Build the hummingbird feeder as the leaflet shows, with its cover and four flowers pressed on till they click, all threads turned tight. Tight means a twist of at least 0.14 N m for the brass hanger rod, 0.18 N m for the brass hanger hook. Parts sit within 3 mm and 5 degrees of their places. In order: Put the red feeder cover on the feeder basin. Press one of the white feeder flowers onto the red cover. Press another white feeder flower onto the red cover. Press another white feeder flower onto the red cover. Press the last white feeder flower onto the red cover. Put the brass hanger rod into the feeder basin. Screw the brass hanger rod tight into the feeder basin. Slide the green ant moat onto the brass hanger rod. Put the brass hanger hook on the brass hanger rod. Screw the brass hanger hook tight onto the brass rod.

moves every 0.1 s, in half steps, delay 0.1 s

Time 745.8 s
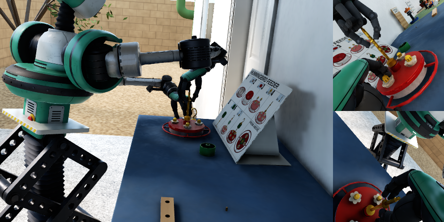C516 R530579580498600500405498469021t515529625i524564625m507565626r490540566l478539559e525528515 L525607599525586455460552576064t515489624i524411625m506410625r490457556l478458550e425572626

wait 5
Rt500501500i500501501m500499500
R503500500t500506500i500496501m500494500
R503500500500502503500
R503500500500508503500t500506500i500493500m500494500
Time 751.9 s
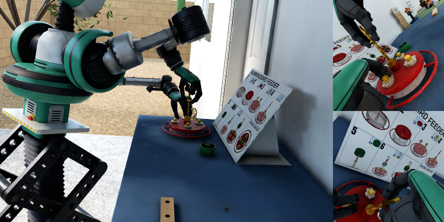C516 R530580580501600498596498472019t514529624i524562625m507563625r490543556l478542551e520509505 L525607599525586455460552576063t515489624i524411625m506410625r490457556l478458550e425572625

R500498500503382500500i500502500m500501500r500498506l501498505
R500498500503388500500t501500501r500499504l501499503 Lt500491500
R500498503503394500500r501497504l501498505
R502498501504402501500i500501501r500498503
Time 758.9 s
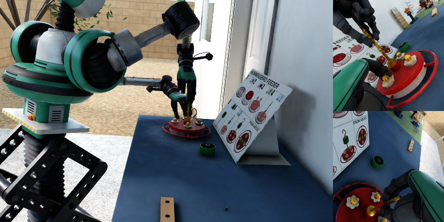C516 R530580580502600496507496400009t515534624i524557625m507560625r490543556l478542551e513504532 L525607598525586455460552576064t515489624i524411625m506410625r490457556l478458550e425571625

R500504497500462506500t500499500i500501500m500501500
R500504497502440501500t500499500i500501500
R498502496509416487500t499499500i500502500m500503500
R498506493518398476500t499499500i500503500m500503500e514484414
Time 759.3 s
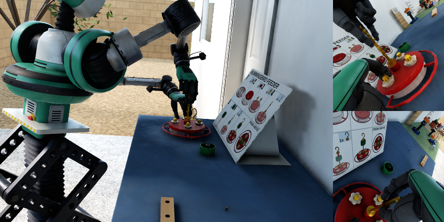C516 R530580579502600496532495406013t516531625i524558625m506560625r490543556l478542551e513502529 L525607598525586455460552576064t515489624i524411625m506410625r490457556l478458550e425571625

R497522492525392477500t499497499i500507500m500506500r500499501l500500501e544538377 Lt500491499
R498538493531394482500t499493499i500510500m500507500r500498503l500498504e556592350
R501548496530394489500m500506500r500499503l500499503e542626330
R498548499524392497500t500496500r500499506l500499504e511638321
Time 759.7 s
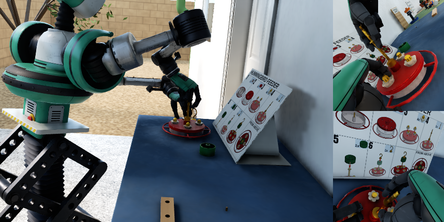C516 R531585579513596523592497461027t515525624i524567625m506567625r490542558l478541553e520509506 L525607598525586455460552576063t515489624i524411625m506410625r490457556l478458550e425572625

R499546502516390500500r500499505e477634331 Le501500498
R504544501508392499500r500500504l501498504e455600366
R507536498504410498500t500501500r500500502
R506526500504434498500r500500502l501499503
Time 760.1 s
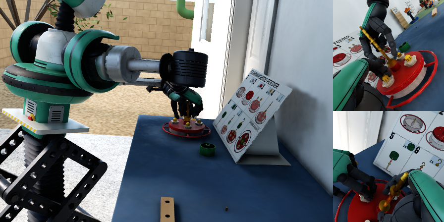C516 R530595579493595532596498528031t515523624i524569625m506570625r490541563l478540556e518534474 L525607598525586455460552576063t515489624i524411625m506410625r490457556l478458550e425571626

R503514503504462498500
R502504501
Rr500499501
R500500500502500501500
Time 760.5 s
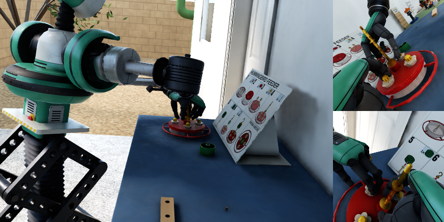C516 R531598579484594529583497556031t515524624i524569625m506570625r490541565l479539559e515537467 L525607599525586455460552576064t515489624i524411625m506410625r490457556l478458550e425571626

hold
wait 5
R500500503t500501500i500499500m500499500
R500500503502500501500t500507500i500494500m500493500
R500502503t500511500i500489500m500489500
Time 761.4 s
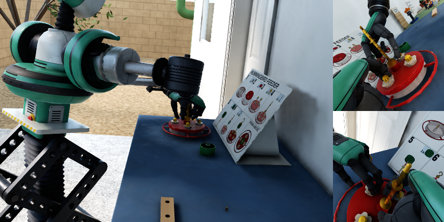C516 R530598579484594530583497556031t515524624i524569625m506570625r490540566l479539559e515537467 L525607599525586455460552576064t515489624i524411625m506410625r490457556l478458550e425571626

Rt500505500i500495500m500496500
R500500500500506500500t501508498i499498499m500498499r500500499l500500499 Lt501491500
R500502500500516500500t502521492i498494497m499492495r500500497l500500498
R499502502499538502500t503527489i498489496m499488494l501500497
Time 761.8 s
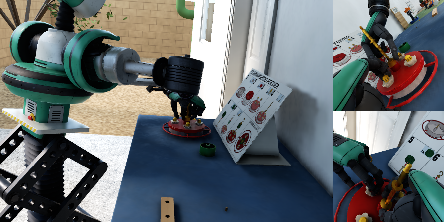C516 R530598579484594531584497554019t515529624i524563625m507564625r490540566l479539559e515537467 L525607599525586455460552576064t515489624i524411625m506410625r490457556l478458550e425571626

R499500502499562502500t503523491i498490496m499489495r500500497
R499500502498574499500t503525490i498488496m500488495r500500497l501501497
R499500502498576499500t504528487i498487495m500486494r500500497e538472587
R500500500498564499500t504532485i498485494m500485493r500500497l500500498
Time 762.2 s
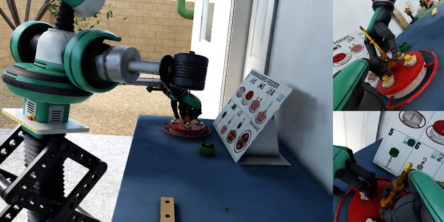C516 R530598579497594535598497518016t515532623i524563624m506563624r490540562l479539556e519535476 L525607599525586455460552576064t515489624i524411625m506410625r490457556l478458550e425571626

R500500500497548500500r500500497l500500498
R500500500499528502500l500500498
Rr500501498l500501498
Rt504525490i497489497m499488495r500501498
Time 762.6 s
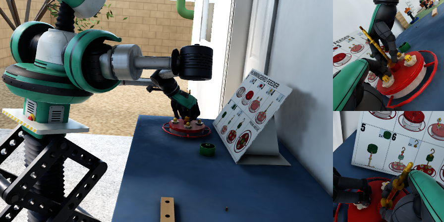C516 R530598579509594533599497483016t515532623i525562624m507563624r490540559l479540553e524532490 L525607599525586455460552576064t515489624i524411625m506410625r490457556l478458550e425572626

Rt503523491i497490497m499489495l500501499
Rt504527489i497488496m499487495r499501499l500501499
Rt504530486i497485494m499485493
Rt504532485r500502499l500501499
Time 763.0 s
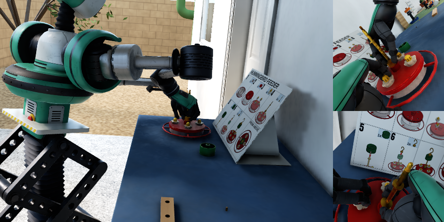C516 R530598579509594533598497481016t515532623i524563625m506563624r490541557l478541552e524532490 L525607599525586455460552576064t515489624i524411625m506410625r490457556l478458550e425572626

hold
Rr500502499
hold
R501500498500502500500
R501500498500520500500
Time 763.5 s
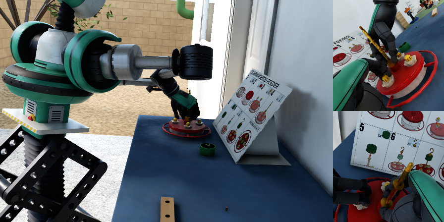C516 R530598580509594533598497481016t515532623i523563624m506563624r490543556l478542550e524532490 L525607599525586455460552576064t515489624i524411625m506410625r490457556l478458550e425572626

R500500500497546500500
R499500502497560500500e511492581
R499500502499562502500
R498500499500544500500
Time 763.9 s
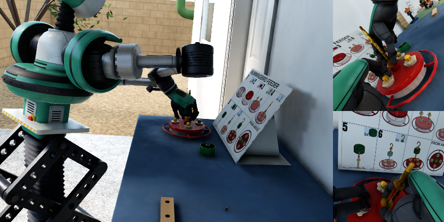C516 R530598580518594529590496456016t514532623i523563624m506563624r490543556l478542550e526531501 L525607598525586455460552576063t516489624i524411625m506410625r490457556l478458550e425572626

hold
R501502496499506502500
R501502496499502502500t509531485i498485494m499483492
hold
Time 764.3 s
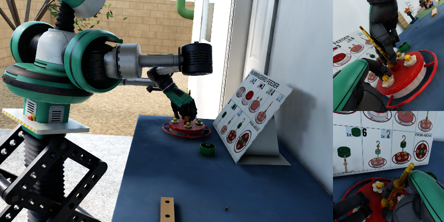C516 R530598580524594525579497439016t511533623i523562624m506564625r490543556l478542550e526532508 L525607598525586455460552576063t515488624i524410625m506409625r490457556l478458550e425572626

R500500500500500500500
hold
Rt510531486
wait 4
Rt511531485
Rt510528488i498486495m499484493
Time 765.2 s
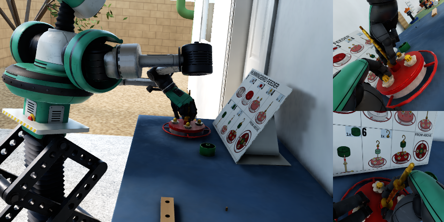C516 R530598580523594525579497439016t512533623i524562624m507564625r490543556l478542550e526532508 L525607598525586455460552576063t515488624i524410625m506409625r490457556l478458550e425572626

Rt505514496i499494498m499493497
R503500497t499500500i499500500m499500500
Rt499499500i499501500m500501500
Rt500499500i500502500m501502500
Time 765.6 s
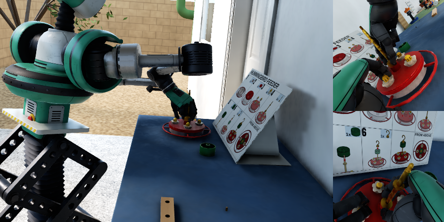C516 R530598580523594525579497439017t512531623i524563625m506564625r490543556l478542550e526532508 L525607598525586455460552576063t515488624i524410625m506409625r490457556l478458550e425571626

Rt500499499i500502500m501503500
Rt500498499i500504500m500504500
Rt502495500i500505500r500498504l500498504
Rt503494501m499503500l500499503
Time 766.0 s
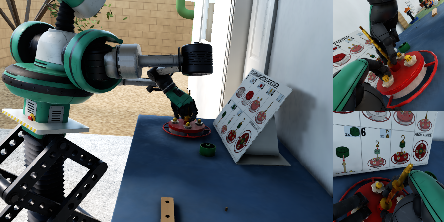C516 R530598579523594525579497439023t512528623i524566625m507567625r490543556l478542550e526532508 L525607598525586455460552576063t515488624i524411625m506409625r490457556l478458550e425572626

Rt502496501r500498507l501498506
Rt501499501i500501501r500500504l501499503
Rr500500504l500500502
Rr500500502l500500502
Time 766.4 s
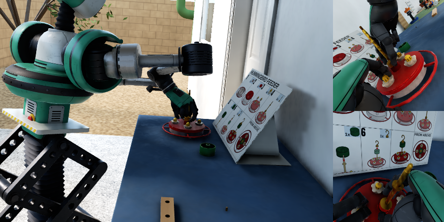C516 R530598579523594525579497439032t514523624i524570625m506570625r490541562l479539556e526532508 L525607598525586455460552576063t515488624i524411625m506410625r490457556l478458550e425572626

Rr500500502
Rr500500502
Rl500500502
Rr500499501
Rl501500501
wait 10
R502480501500490500500t501494500i500506500m500506501
R503456500500478500500t501489500i500511500m500511501
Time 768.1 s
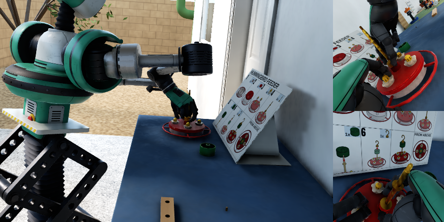C516 R530598579523594525579497439032t514524624i524570626m506570625r490540566l479539559e526532508 L525607598525586455460552576063t515488624i524411625m506410625r490457556l478458550e425572626

R503434500500466500500t500484500i500516500m500516500
R503418500500458500500t500482500i500517500m500517500
R504402498500450500500t500483500i500517500m500517500e486476422
R506396500500446500500m500511500e477482416
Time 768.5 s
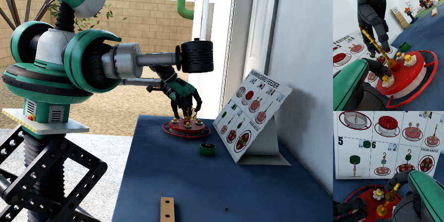C516 R530585579517594530591497459064t515508625i524587626m506587625r490540566l479539559e525528497 L525607599525586455460552576063t515489624i524411625m506410625r490457556l478458550e425572626

R504406501500452500500t500494500e478486431
R504424498499462502500
R509446484497468500500
R513470464493472499500
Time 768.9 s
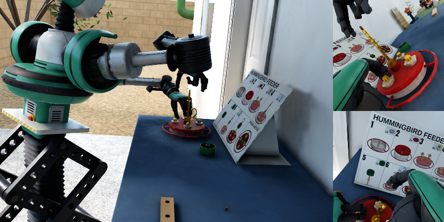C516 R530567579507594533599497489086t515496624i524597626m506597625r490540566l479539559e521525482 L525607599525586455460552576064t515489624i524411625m506410625r490457556l478458550e425571626

R520494441489466501500
R526512422484458500500
R532526406481448497500
R533538396481442494500
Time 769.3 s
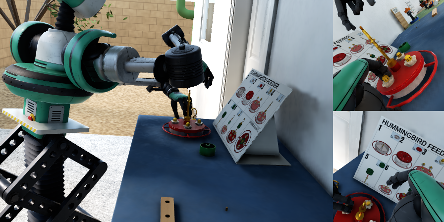C516 R534562567498597526598497518086t515496625i524598626m506597625r490540566l479539559e513533466 L525607599525586455460552576064t515489624i524411625m506410625r490457556l478458550e425571626

R531552394481442491500
R530564399482444490500e406566431
R526578409485448490500e413556451
R524586420487454491500e425540464
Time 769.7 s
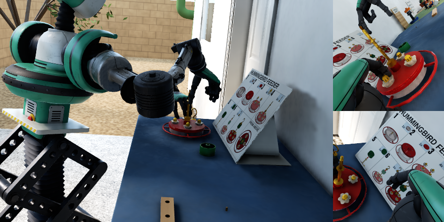C516 R540573544495599511582498557086t515496625i524598626m506597625r490540566l479539559e494548447 L525607599525586455460552576064t515489624i524411625m506410625r490457556l478458550e425571626

R520588435489464491500e437522472
R515580449494472492500e452514482
R509568465494482495500e470510489
R506552481495490496500
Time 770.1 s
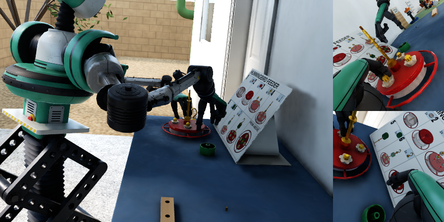C516 R543592529500600503562498578086t515496625i524598626m506597625r490540566l479539559e480554441 L525607599525586455460552576064t515489624i524411625m506410625r490457556l478458550e425572626

R504530493
hold
R500500500500500500500
hold
